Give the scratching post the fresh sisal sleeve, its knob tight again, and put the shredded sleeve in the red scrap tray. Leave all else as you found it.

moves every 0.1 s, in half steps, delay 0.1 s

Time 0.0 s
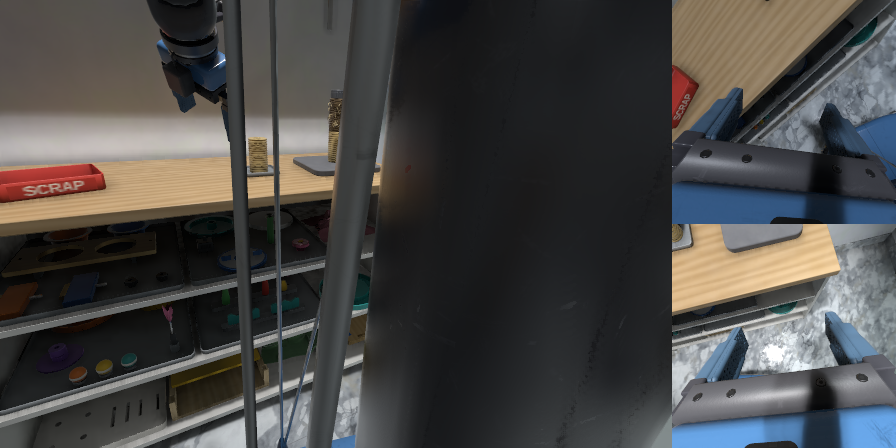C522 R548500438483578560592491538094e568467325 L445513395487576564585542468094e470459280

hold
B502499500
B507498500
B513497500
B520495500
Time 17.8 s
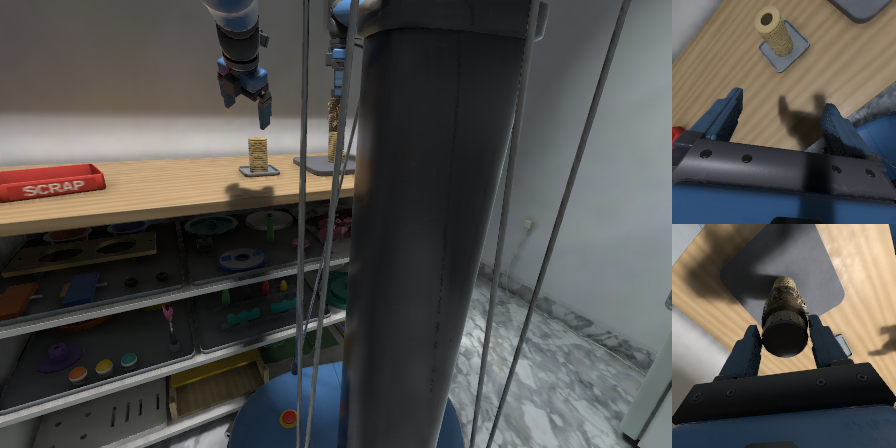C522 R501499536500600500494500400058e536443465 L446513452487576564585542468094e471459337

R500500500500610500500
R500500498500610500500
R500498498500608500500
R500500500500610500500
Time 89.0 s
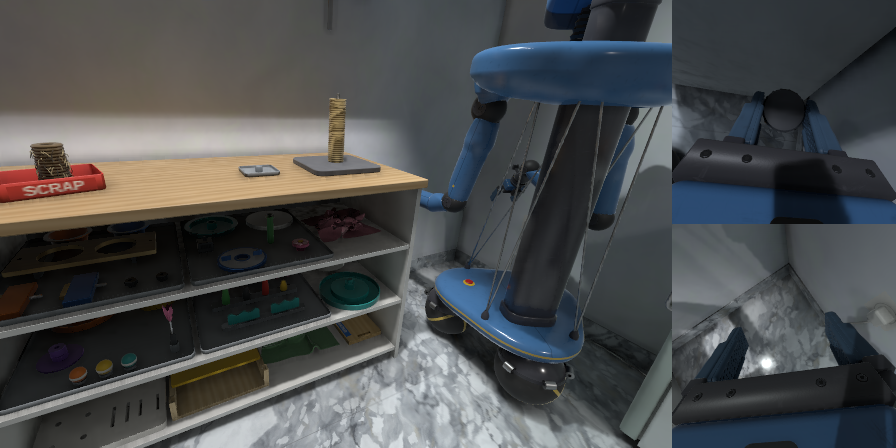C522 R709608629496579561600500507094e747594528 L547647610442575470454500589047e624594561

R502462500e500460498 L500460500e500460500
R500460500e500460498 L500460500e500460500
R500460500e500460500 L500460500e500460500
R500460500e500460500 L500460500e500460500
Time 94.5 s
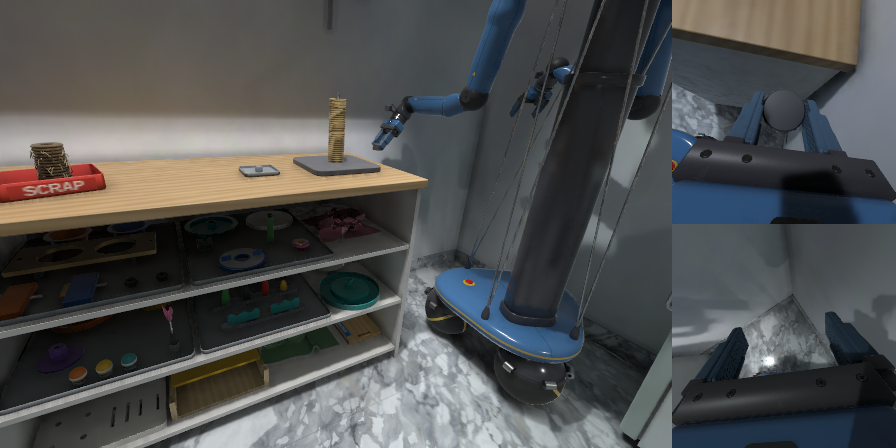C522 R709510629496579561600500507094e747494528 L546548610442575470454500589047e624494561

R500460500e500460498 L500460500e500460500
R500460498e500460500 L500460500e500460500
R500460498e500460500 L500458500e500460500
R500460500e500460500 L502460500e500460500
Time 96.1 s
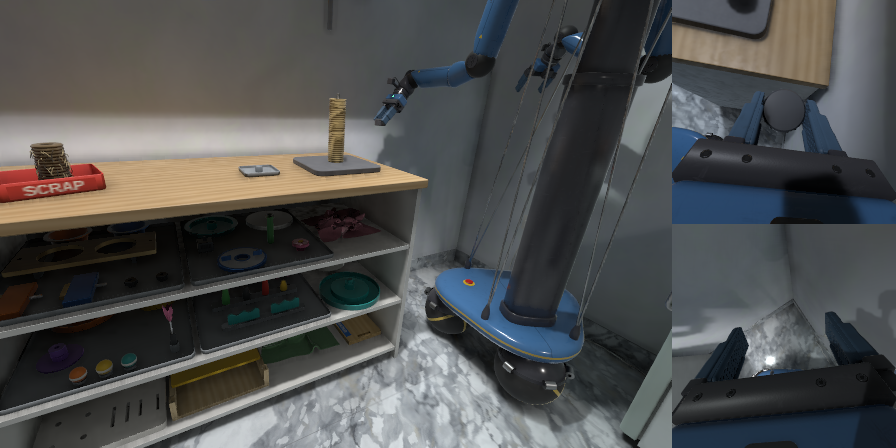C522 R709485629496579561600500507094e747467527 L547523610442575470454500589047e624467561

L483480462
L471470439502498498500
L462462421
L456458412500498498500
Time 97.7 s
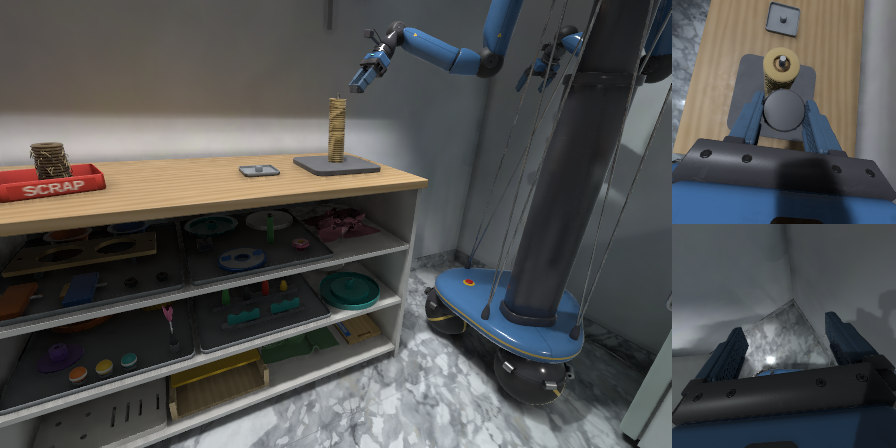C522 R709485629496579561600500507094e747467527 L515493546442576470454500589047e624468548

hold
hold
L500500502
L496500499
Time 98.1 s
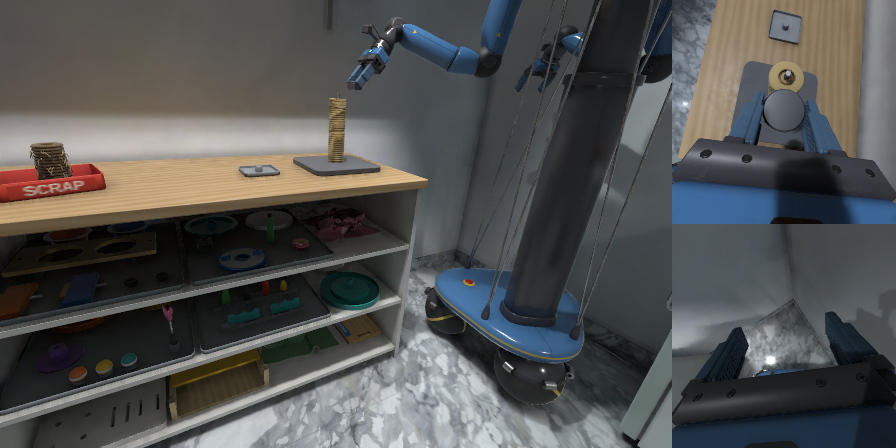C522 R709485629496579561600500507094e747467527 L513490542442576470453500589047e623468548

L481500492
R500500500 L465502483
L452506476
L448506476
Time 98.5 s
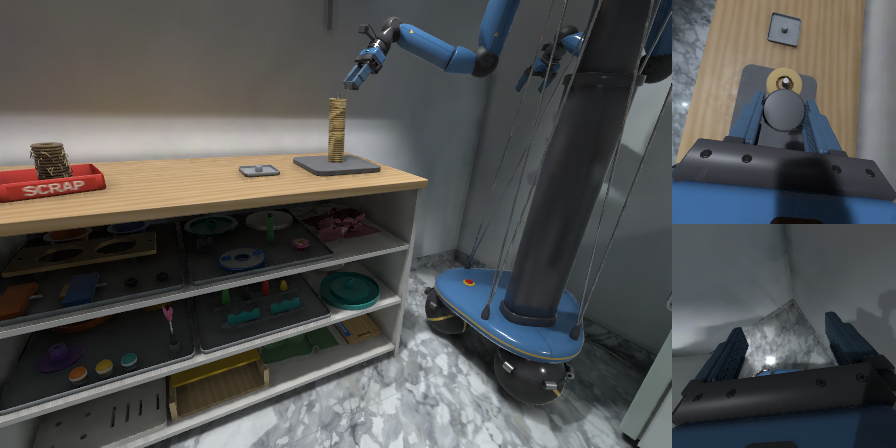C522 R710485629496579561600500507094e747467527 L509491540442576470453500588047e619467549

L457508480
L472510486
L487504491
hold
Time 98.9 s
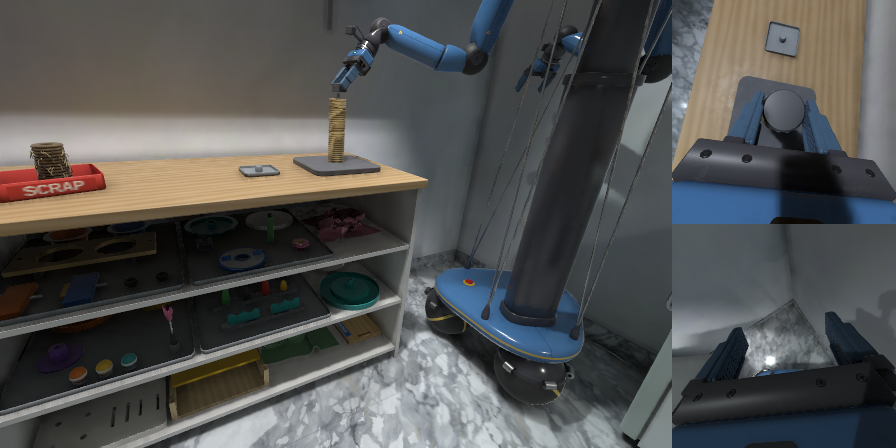C522 R709485629496579561600500507094e747467527 L500493536442576470453500588047e611466548

L500498500
hold
hold
hold
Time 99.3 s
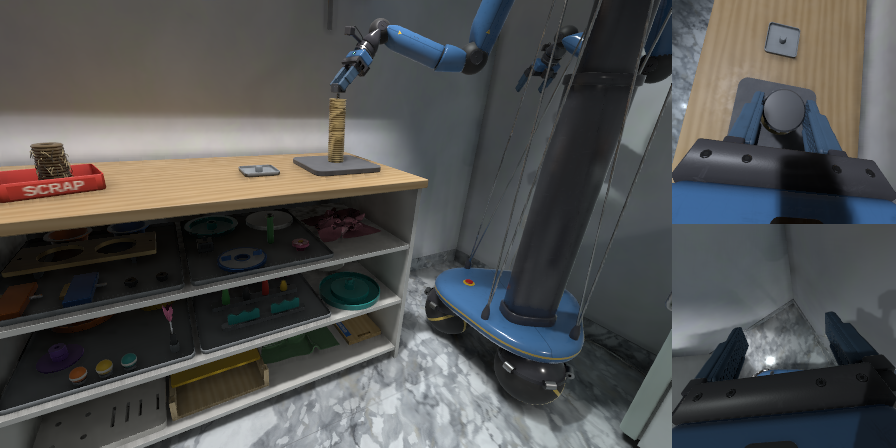C522 R710485629496579561600500507094e747467527 L499493535442576470453500588047e611466548

L502502500
L502506500
L502512500
L502514500
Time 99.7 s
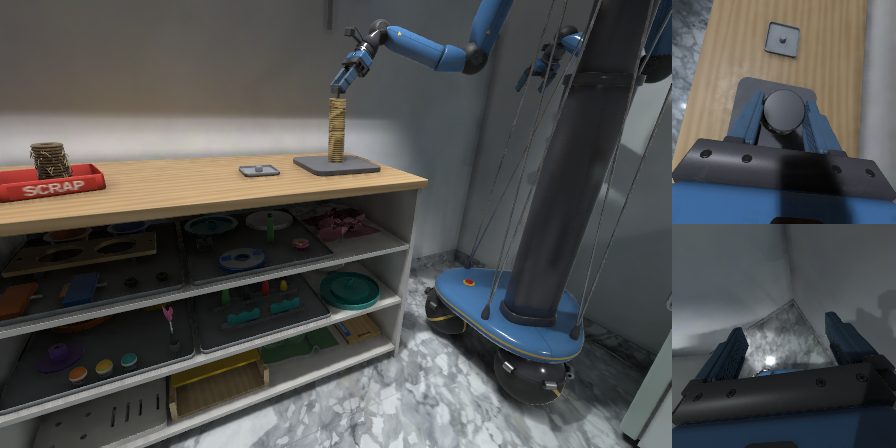C522 R709485629496579561600500507094e747467527 L499494535442576470453500588047e611466548

L500516500
hold
hold
L500502502500502500527
hold
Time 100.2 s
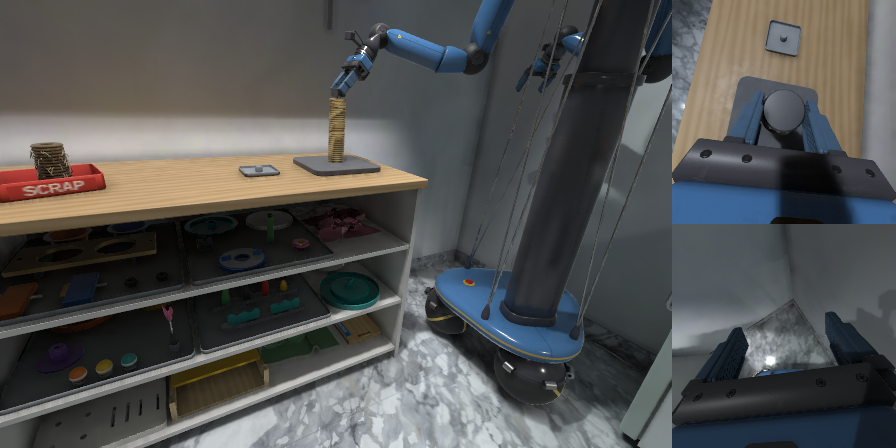C522 R710485629496579561600500507094e747467527 L499496535442575469453500588047e612466548

hold
hold
L500502500
hold
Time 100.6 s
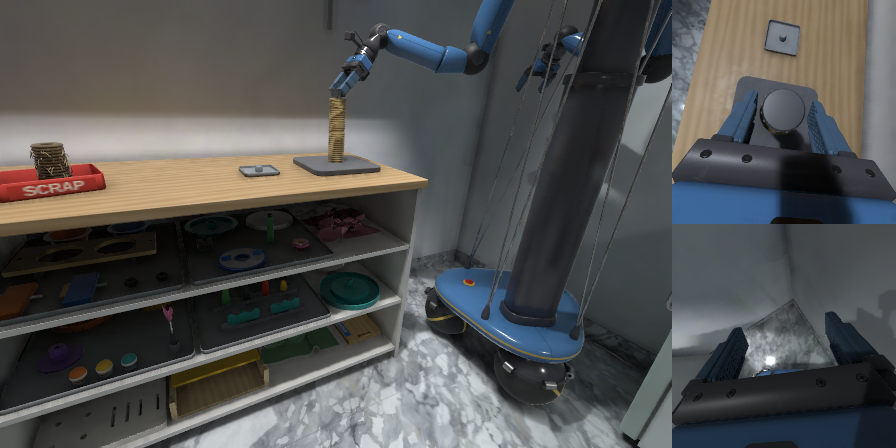C522 R709485629496579561600500507094e747467527 L499497536442575470454500589068e612466548

L500500498502500498500
L502500500506498491500
L502500500512496482500
L500502500518496471500
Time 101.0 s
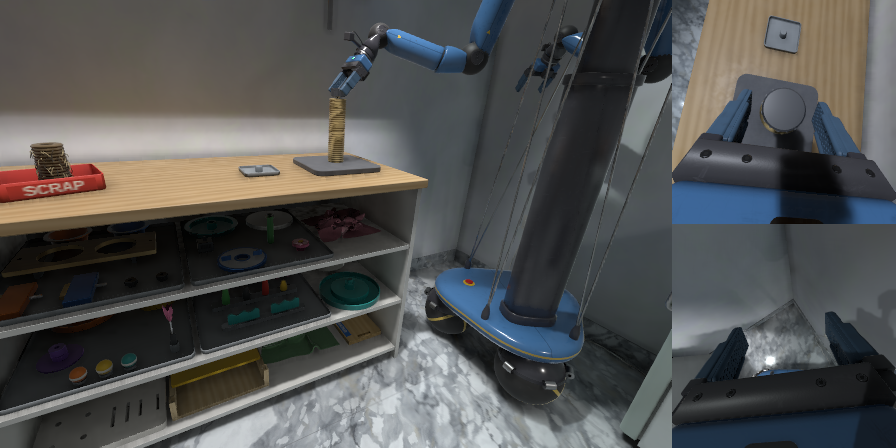C522 R710485629496579561600500507094e747467527 L499497536444578471454500589074e611466548

L500504500524494462500
L502504502526492458500
L504502501526490458500
L504498501528476461500
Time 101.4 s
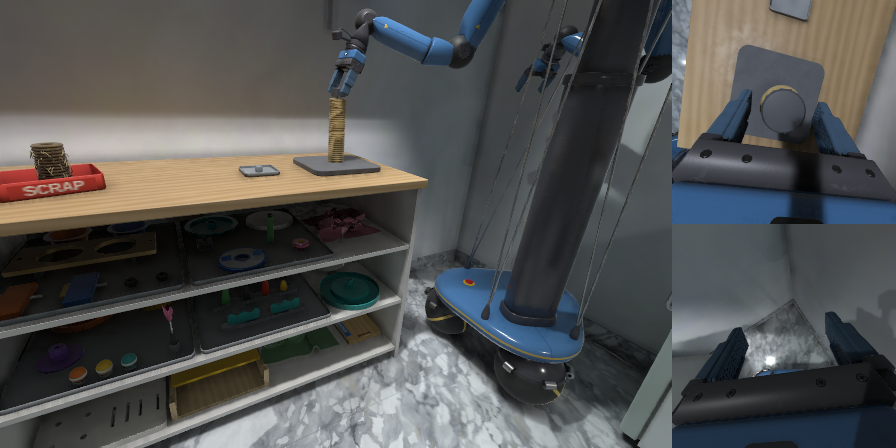C522 R709485629496579561600500507094e747467527 L500498536468593483449498586074e597461546

L504496501527458464500
L504498501521438474500
L504500501514422482500
L502500502508410491500
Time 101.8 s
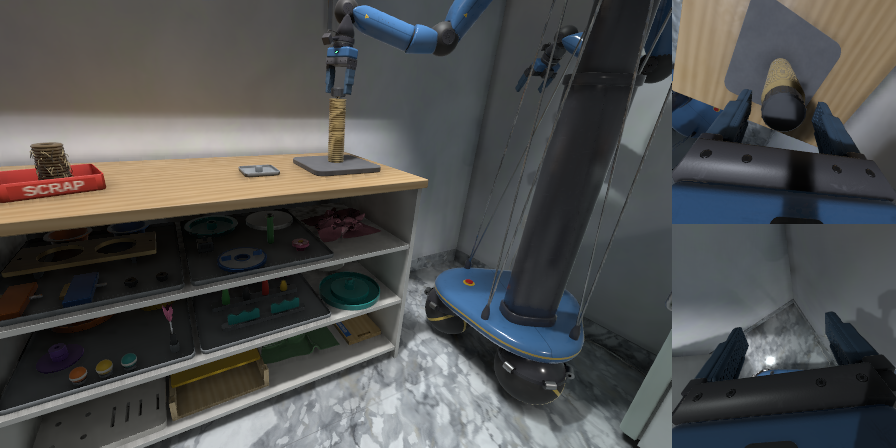C522 R709485629496579561600500507094e747467527 L500498536495600497425498566074e582453543

L500500500503406496500
L500500500500404500500
L500500500500404500500
L500500500500404500500
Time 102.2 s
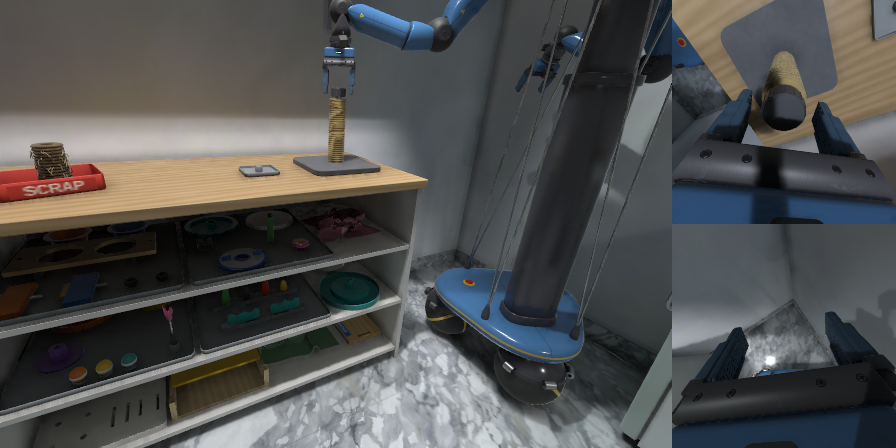C522 R709485629496579561600500507094e747467527 L500498536500600500401500511074e579451542

L500500498500402500500
L500502500500402500500
L500502500500404500500
L500500500500404500500
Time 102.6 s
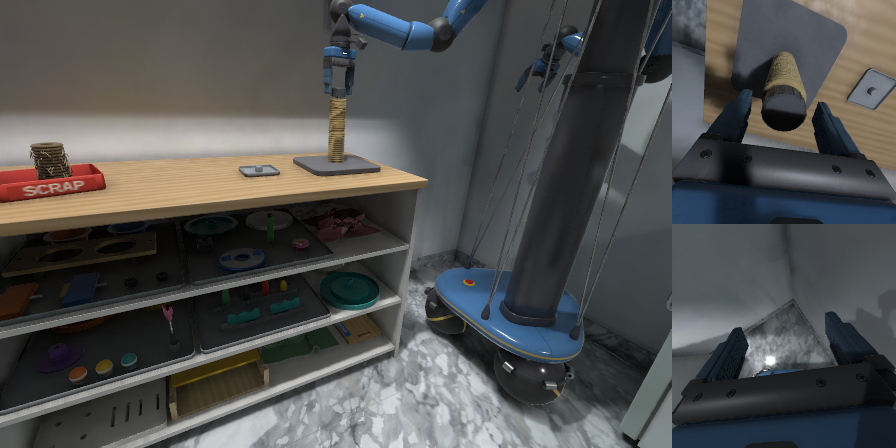C522 R709485629496579561600500507094e747467527 L500498536500600500426500433074e579451542

L500500500500404500486
L500500500500406500500
L500502500500412500500
L500502500500428500500
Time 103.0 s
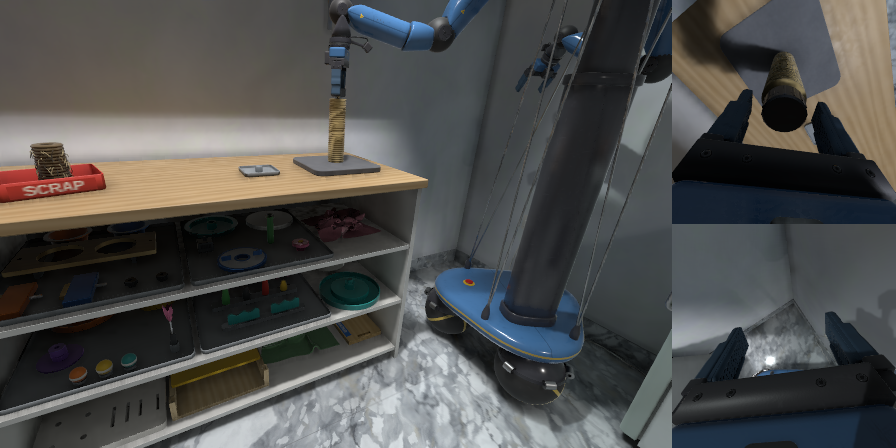C522 R709485629496579561600500507094e747467527 L500498536500600500489500401065e579451542

L500500500500450500500
L500498500500474500500
hold
hold
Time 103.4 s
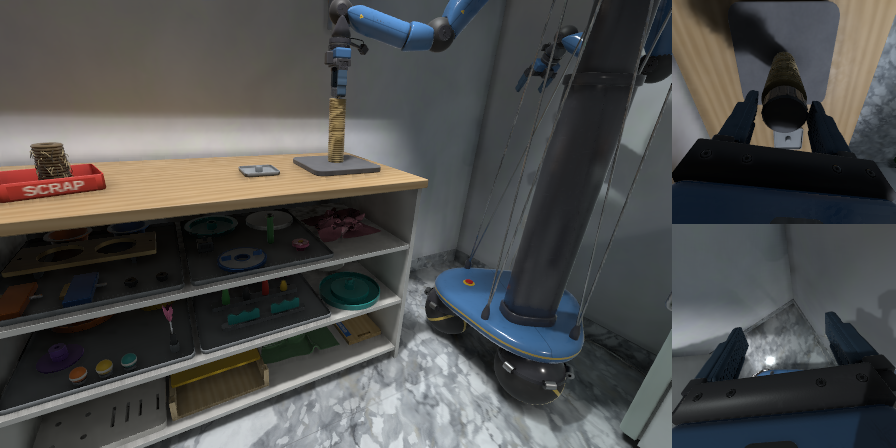C522 R709485629496579561600500507094e747467527 L500499536500600500529500404060e579451542

hold
L502502498500500502476
hold
hold
hold
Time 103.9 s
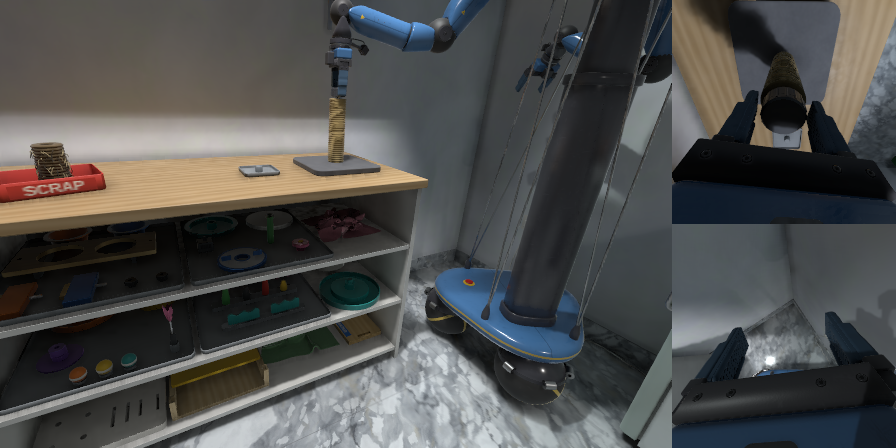C522 R709485629496579561600500507094e747467527 L501499536500600500529500404060e580451542

hold
hold
hold
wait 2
L500500500500544500500
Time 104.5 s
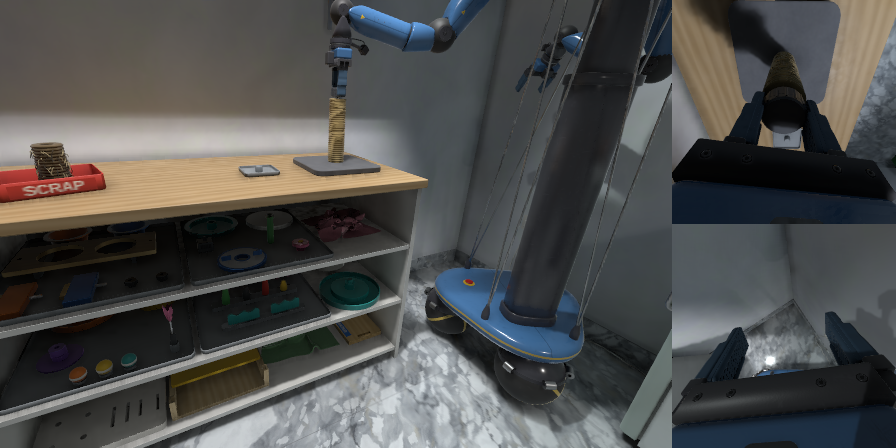C522 R709485629496579561600500507094e747467527 L501499536500600500529500404046e580451542

L500502500500588500500
L500502500500602500500
L500502500500604500500
L500502500500604500500
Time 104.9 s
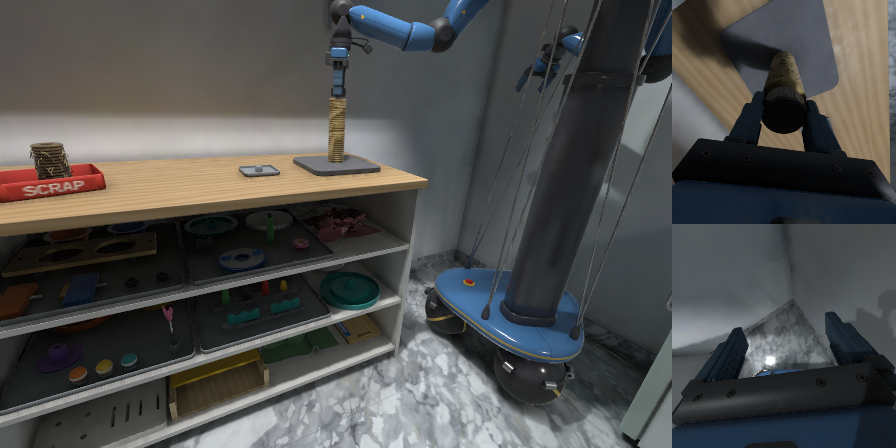C522 R710485629496579561600500507094e747467527 L501499536499600500477500403046e580451542

L500502500500604500500
L500502500500604500500
L500502500500604500500
L500502500500604500500
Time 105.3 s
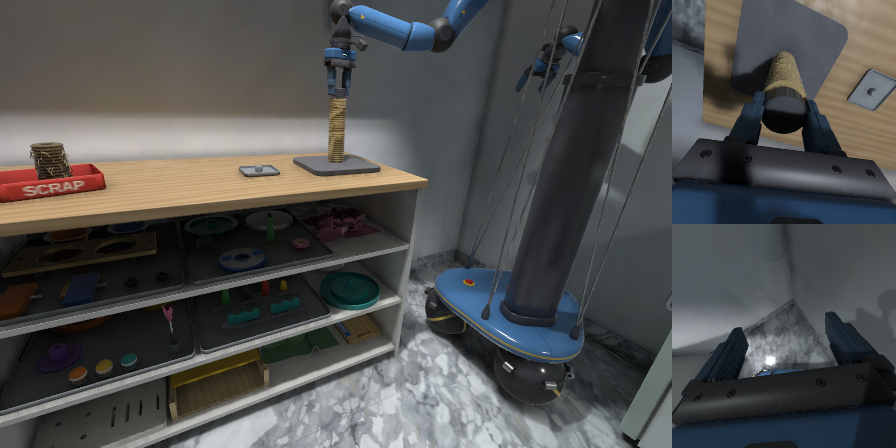C522 R709485629496579561600500507094e747467527 L501499536500600500420500440046e580451542

L500502500500602500500
L500502500500602500500
L502502500500604500500
L502502500500604502500
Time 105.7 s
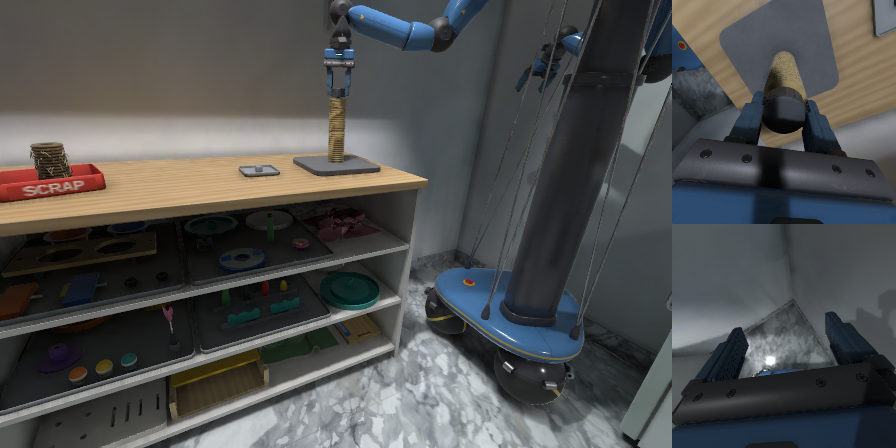C522 R710485629496579561600500507094e747467527 L501499536500600501403500524046e579451542

L502502500500604502500
L502502500500604502500
L502500500500596502511
L502500500500562502500
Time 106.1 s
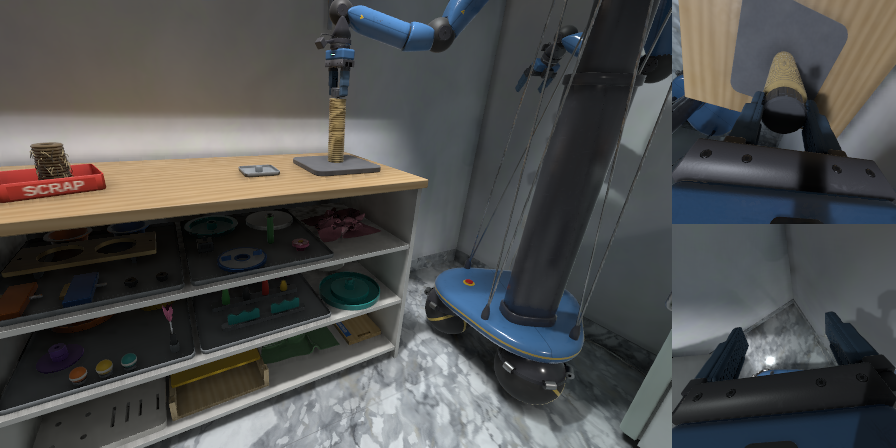C522 R709485629496579561600500507094e747467527 L500499536500600500449500586046e579451542

L502500500500526502500
L502500500500508502500
L500498500
hold
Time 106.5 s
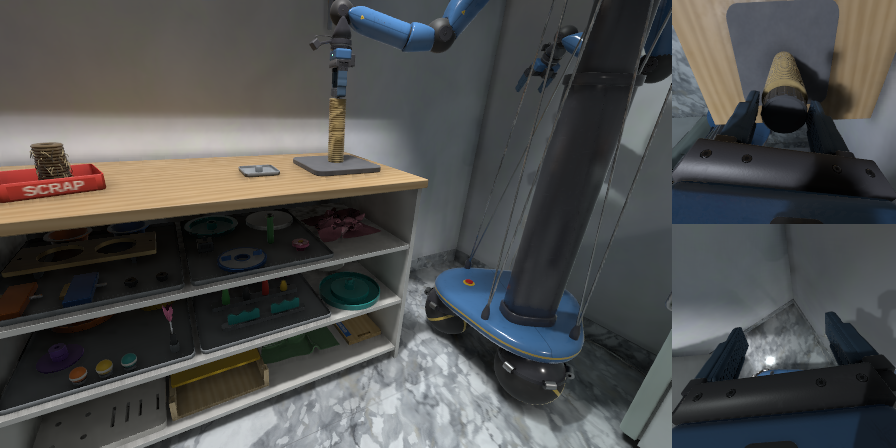C522 R709485629496579561600500507094e747467527 L501499536500600500476500597057e580451542

hold
hold
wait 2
L500500500500454500500
L500500500500406500500
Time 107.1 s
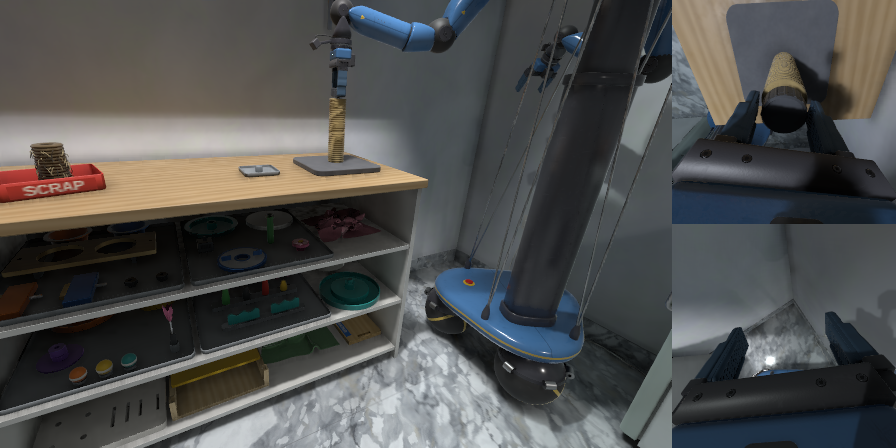C522 R709485629496579561600500507094e747467527 L501499536500600500476500597057e580451542

L500498500500390500500
L500498500502390500500
L500500500502390500500
L500500500500390498500
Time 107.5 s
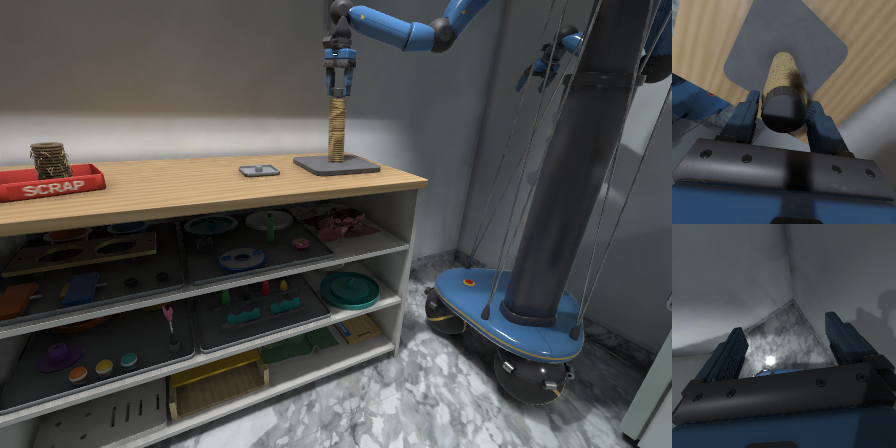C522 R709485629496579561600500507094e747467527 L501499536499600500421500562057e580451542

L500500500500390498500
L500500500500392500500
L502500500500392500500
L500498500500390500500
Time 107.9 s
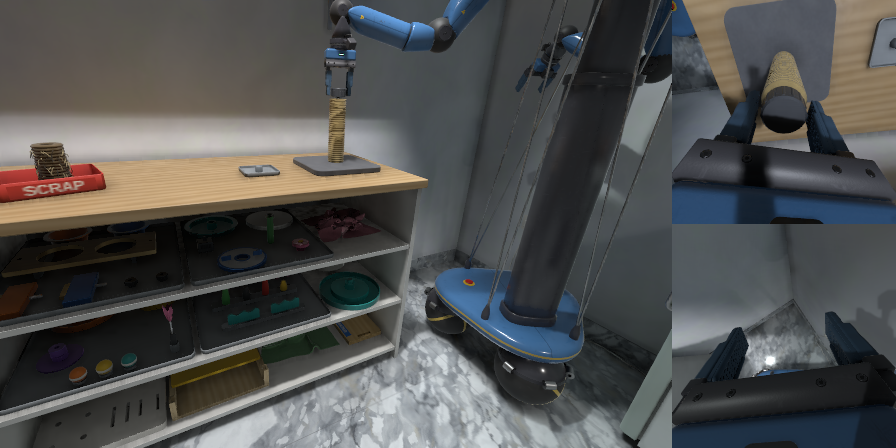C522 R709485629496579561600500507094e747467527 L501499536500600500402500483057e580451542

L500498500500390500500
L500500500500390500500
L500500498502390500500
L500500498502390500500
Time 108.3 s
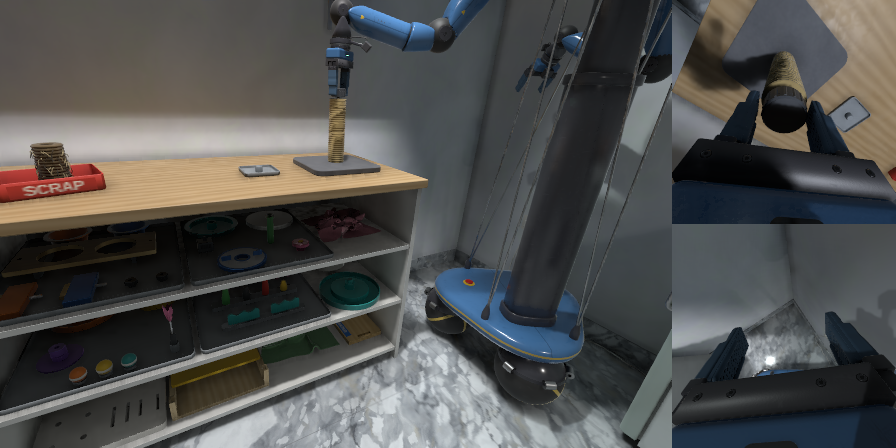C522 R709485629496579561600500507094e747467527 L501499536500600500456500410057e580451543

L500500500500390498500
L500500500500390498500
L500498500500390500500
L502500500500390500500
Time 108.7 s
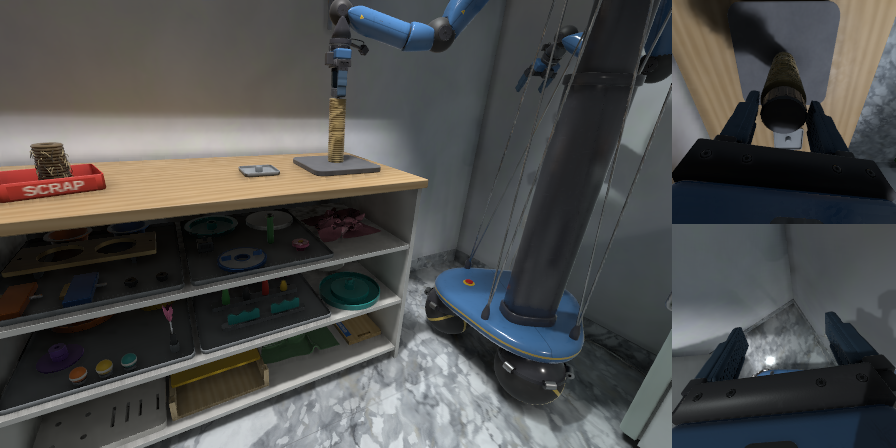C522 R709485629496579561600500507094e747467527 L501499536500600500537500407057e579451542

L502500500500392500500
L500500500500392500500
L500498500500390500500
L500498500500390500500
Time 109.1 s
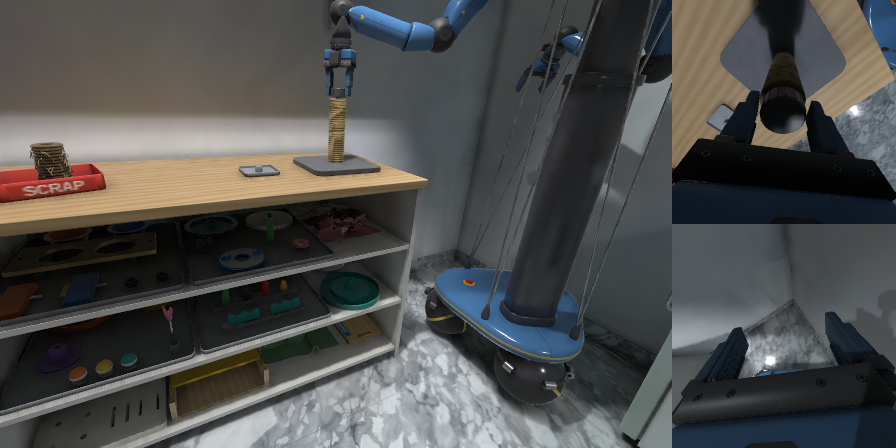C522 R709485629496579561600500507094e747467527 L501499536500600500594500465057e580451542

L500500500500390500500
L500500500500390500500
L500498500500390500500
L500498500500390500500
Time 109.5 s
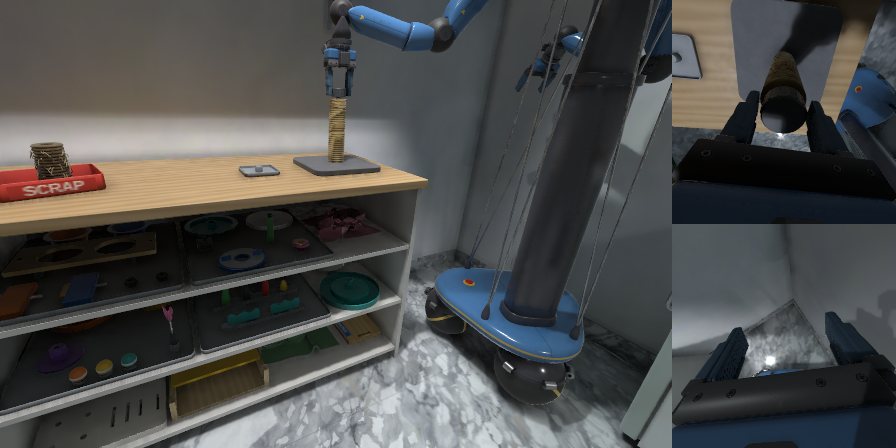C522 R709485629496579561600500507094e747467527 L501499536500600500588500547057e580451542

L500500500500390500500
L500500500500398500478
L500500500500432500500
L500500500500468500500
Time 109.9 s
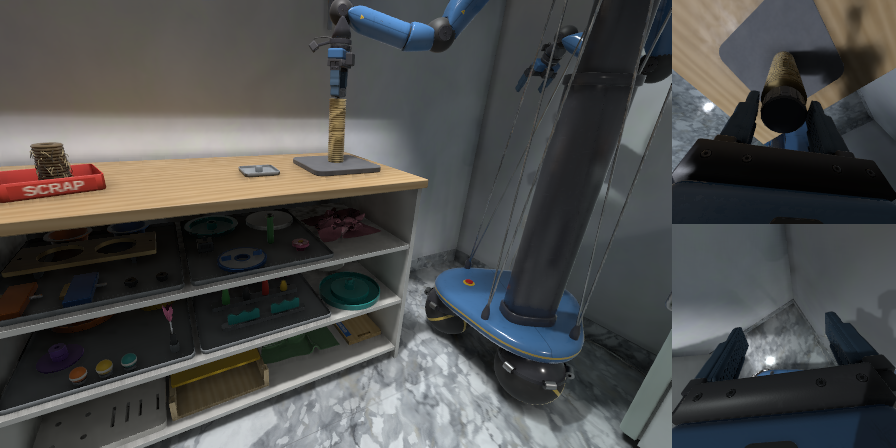C522 R709485629496579561600500507094e747467527 L501499536500600500535500594057e579451542

hold
L500500500500498500500
hold
hold
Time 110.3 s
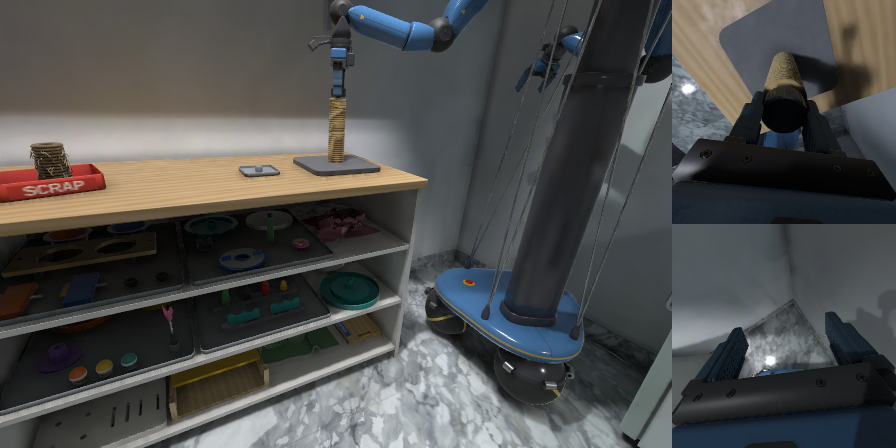C522 R709485629496579561600500507094e747467527 L501499536500600500512500599046e579451542

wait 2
L500500500500546502500
L500500500500594502500
L500500500500610500500
L500500500500608500500
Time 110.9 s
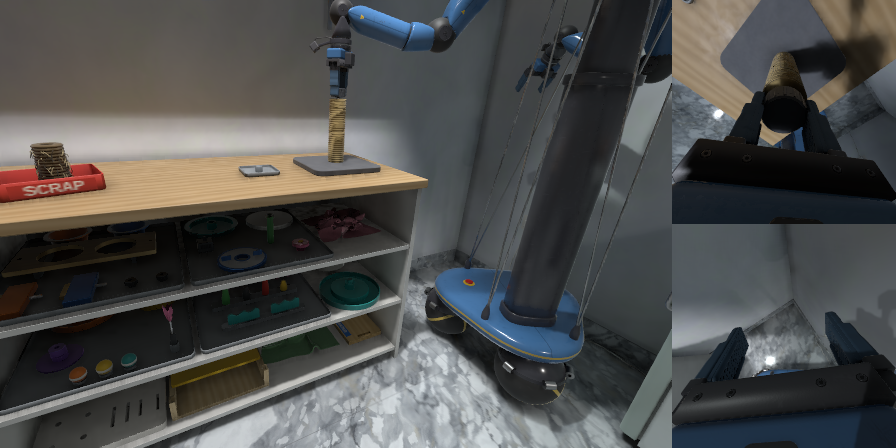C522 R709485629496579561600500507094e747467527 L501499536500600500554500584046e580451542

L500500500500608502500
L500500500500610502500
L500500500500610502500
L500500500500610502500
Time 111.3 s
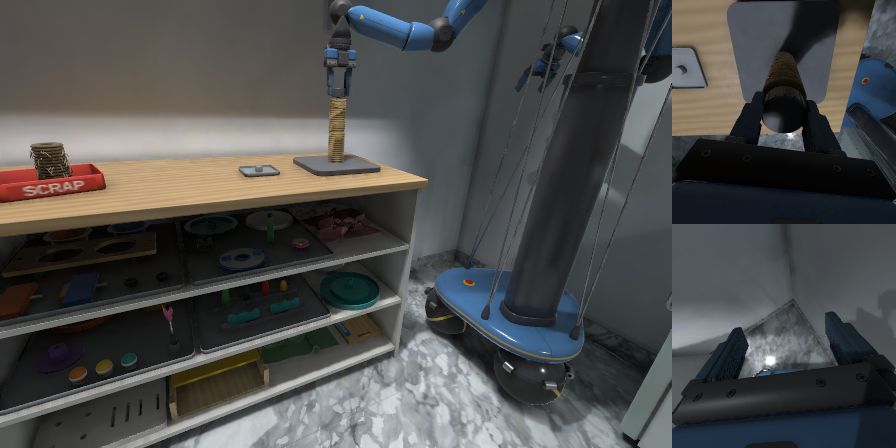C522 R709485629496579561600500507094e747467527 L501499536500600500599500516046e579451542

L500500500500610502500
L500500500500610502500
L500500500500610502500
L500500500502610500500
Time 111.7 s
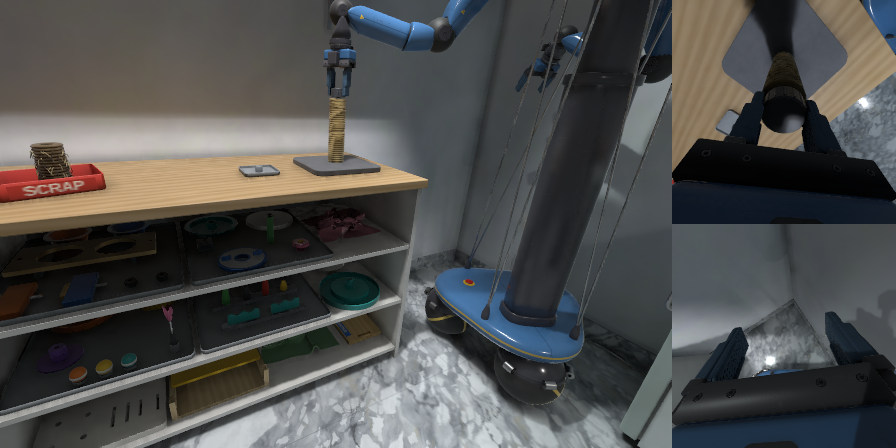C522 R709485629496579561600500507094e747467527 L501499536500600500578500437046e579451542

L502500500502610500500
L502500500500610502500
L502500500500610500500
L502500500502610500500
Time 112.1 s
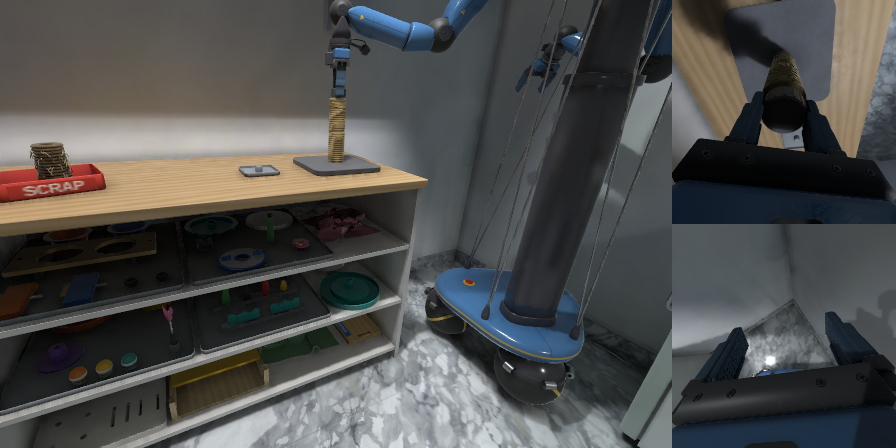C522 R709485629496579561600500507094e747467527 L500499536500600500506500400046e580451542

L502500500502610500500
L502500500500610500500
L502500500500610500500
L502500500500610500500
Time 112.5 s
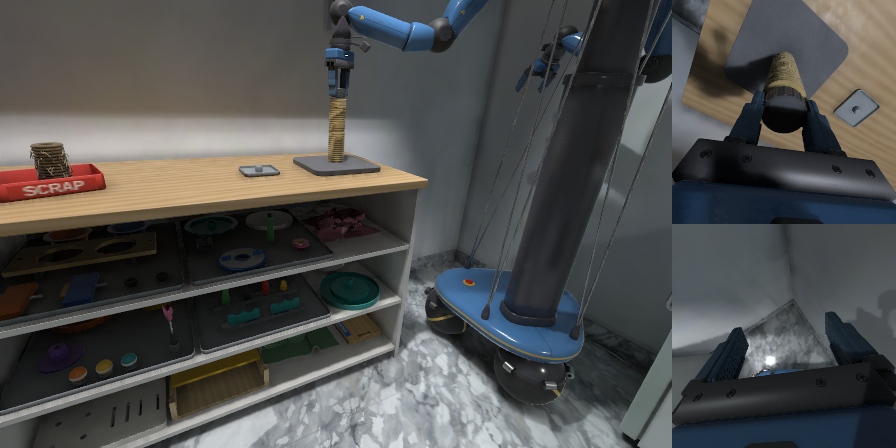C522 R709485629496579561600500507094e747467527 L501499536500600500437500422046e580451542

L500500500500610500500
L500500500500610500500
L500500500500610500500
L500500500500610500500
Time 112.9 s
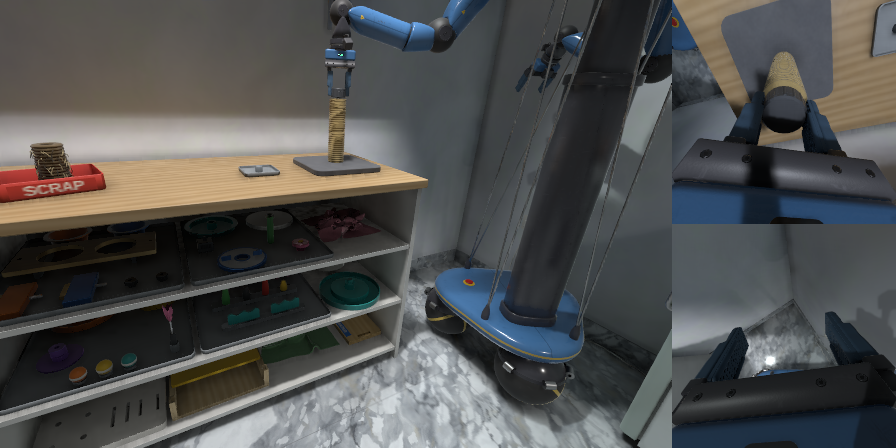C522 R709485629496579561600500507094e747467527 L501499536500600500400500494046e580451542

L500500500500610500500
L500500500500610500500
L500500500500610500500
L500500500500602500511
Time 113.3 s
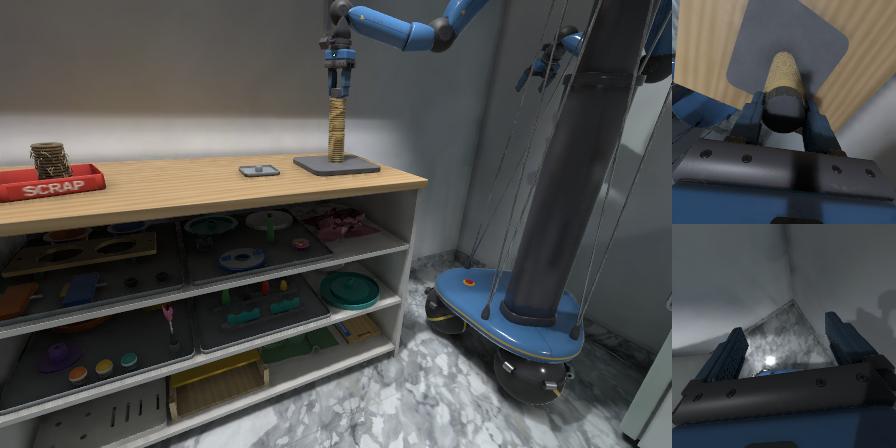C522 R709485629496579561600500507094e747467527 L501499536500600500437500578046e580451542

L500500500500568500500
L500500500500532500500
hold
hold
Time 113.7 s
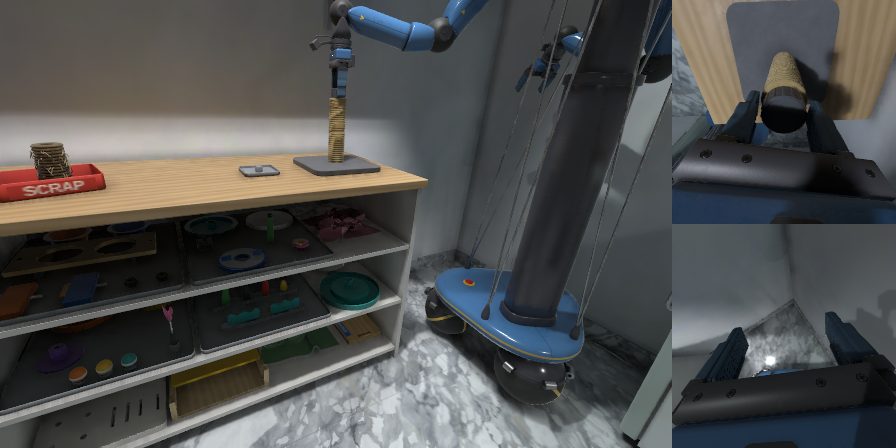C522 R709485629496579561600500507094e747467527 L501499536500600500475500597057e580451542

L500498500500500500500
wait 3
L500500498500454500500
L500500498500406500500
L502500500500390500500
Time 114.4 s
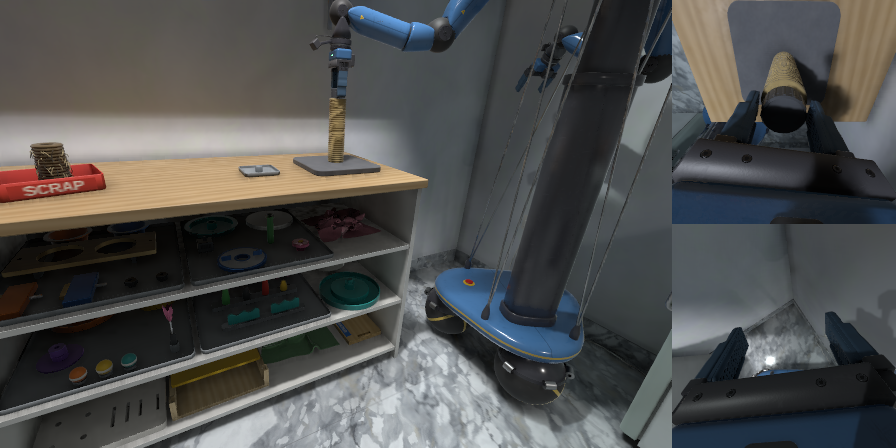C522 R709485629496579561600500507094e747467527 L501499536500600500471500596057e579451542

L502500500500392500500
L500500500500392500500
L500500500500390500500
L500498500500390500500
